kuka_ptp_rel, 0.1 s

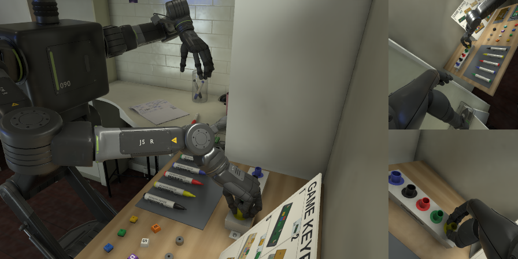R joints 79 19 -89 67 51 -51 48, 647 -50 42, 5 3 -100, 97 23 5, 9, tips 14 32 124, 24 55 125, 5 58 125, -10 43 56, -22 42 51. L joints 110 86 -81 136 93 -74 28, 335 274 266, 0 -1 -100, -91 42 -1, 96, tips 15 12 123, 21 -106 124, 4 -106 125, -13 -107 122, -28 -104 102. Torso joints 294. Base. Camera 778 -550 513, -42 79 -45, 88 47 1

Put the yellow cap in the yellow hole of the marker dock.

R: PTP_REL {A1 0.81, A2 0.17, A3 -0.86, A4 0.16, A5 0.78, A6 0.21, A7 0.22}
R: GRIP(0.0)
L: PTP_REL {A1 0.01, A2 0.07, A3 0.02, A4 0.08, A5 0.01, A6 0.00, A7 0.01}
